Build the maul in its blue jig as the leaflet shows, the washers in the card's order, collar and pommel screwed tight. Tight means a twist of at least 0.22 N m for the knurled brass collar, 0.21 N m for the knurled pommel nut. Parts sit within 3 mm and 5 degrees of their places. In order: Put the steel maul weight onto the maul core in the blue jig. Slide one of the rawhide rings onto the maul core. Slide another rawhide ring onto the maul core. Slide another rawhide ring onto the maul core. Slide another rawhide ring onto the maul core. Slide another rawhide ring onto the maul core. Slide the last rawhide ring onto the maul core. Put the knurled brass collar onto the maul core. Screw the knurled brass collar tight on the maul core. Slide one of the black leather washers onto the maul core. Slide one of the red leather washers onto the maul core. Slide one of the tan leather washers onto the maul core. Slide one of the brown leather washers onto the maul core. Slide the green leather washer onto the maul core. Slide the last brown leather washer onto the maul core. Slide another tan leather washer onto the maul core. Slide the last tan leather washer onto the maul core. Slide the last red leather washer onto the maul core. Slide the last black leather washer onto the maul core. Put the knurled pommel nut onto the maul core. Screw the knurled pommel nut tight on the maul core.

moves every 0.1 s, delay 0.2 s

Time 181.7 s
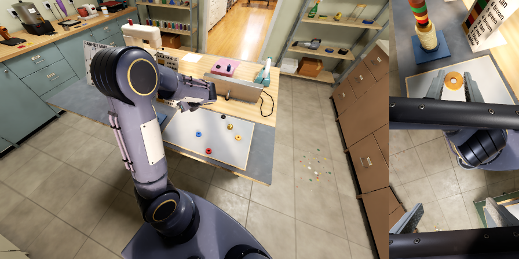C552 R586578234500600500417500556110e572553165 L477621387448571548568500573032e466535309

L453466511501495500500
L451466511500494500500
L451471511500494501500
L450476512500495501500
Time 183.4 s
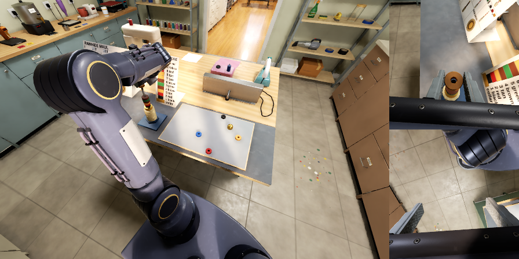C552 R586578234500600500417500556110e572553165 L432598397441571539554500584032e452535301

L500499499
hold
L500500500
L499504500
L499510500
L500519499
L500529499
L500532499
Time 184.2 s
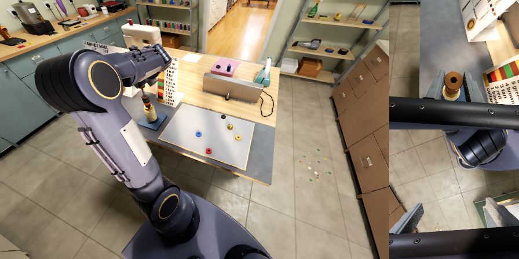C552 R586578234500600500417500556110e572553165 L432600397441571539555500584032e453535301

L500527499
L500518499500500500514
L500509499500500500512
hold
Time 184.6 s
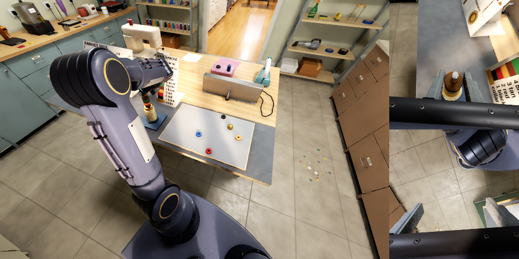C552 R586578234500600500417500556110e572553165 L432611397441571539554500584032e455535305

hold
L500499499
hold
hold
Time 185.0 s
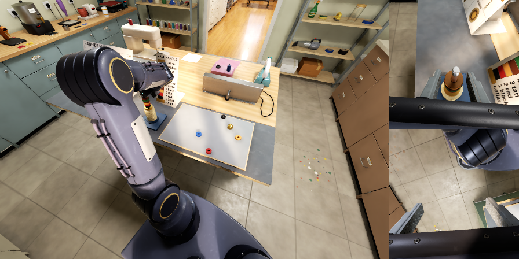C552 R586578234500600500417500556110e572553165 L432614397441571539554500584044e456536307

hold
hold
hold
L499499500
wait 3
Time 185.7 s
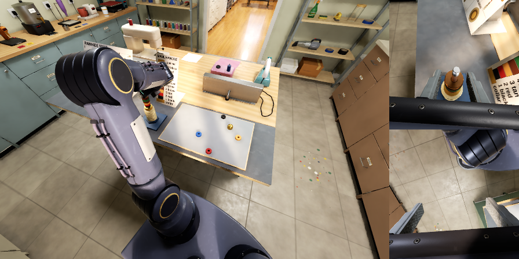C552 R586578234500600500417500556110e572553165 L432614397441571539554500584044e456536306

L511498493
L524498485
L539502481500502500500
L548508481500504500500
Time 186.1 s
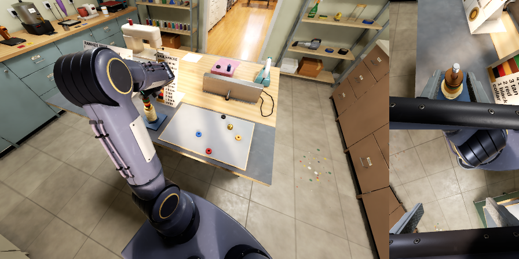C552 R586578234500600500417500556110e572553165 L437613395441571539554500584044e455535305

L553512483500506500500
L554515484499506500500
L555516484499506500500
L555516484500506500500e524500508
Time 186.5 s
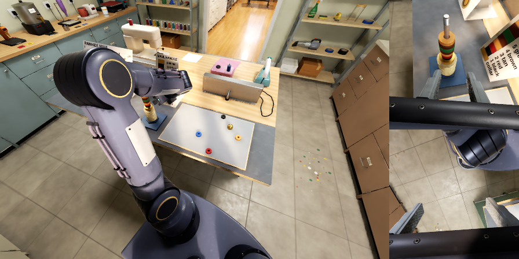C552 R586578234500600500417500556110e572553165 L455617389443570542560500580044e457535304

L554516484500506500500e527501508
L554516484500506500500e529502508
L554516485500506499500
L555516485500507499500
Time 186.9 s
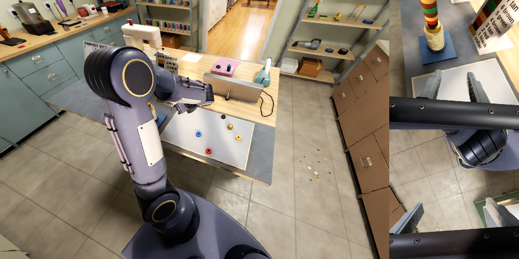C552 R586578234500600500417500556110e572553165 L478624382447570547566500575044e466535308

L555516485500507500500
L556516484500507500500
L555516483499506500500
L554515484499506499500
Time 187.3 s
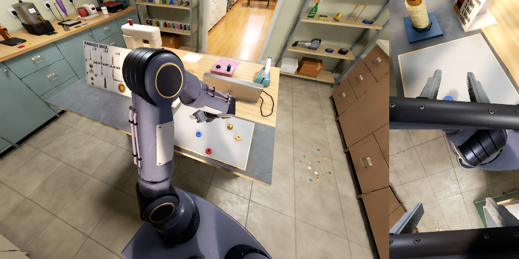C552 R586578234500600500417500556110e572553165 L501630377451570552573500568044e479537312

L554515485500506499500
L554516485500507500500
L555516484500507500500
L555516484500507500500
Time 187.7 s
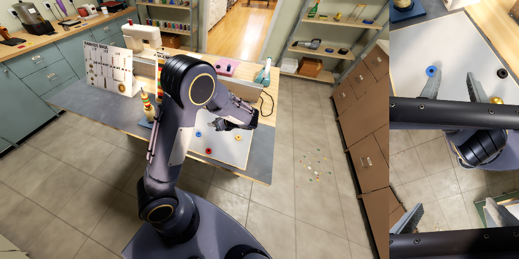C552 R586578234500600500417500556110e572553165 L523637370456571556579500562044e495541313

L554515484500506499500
L552516484500506499500
L545513487500506499500
L533509491500504500500
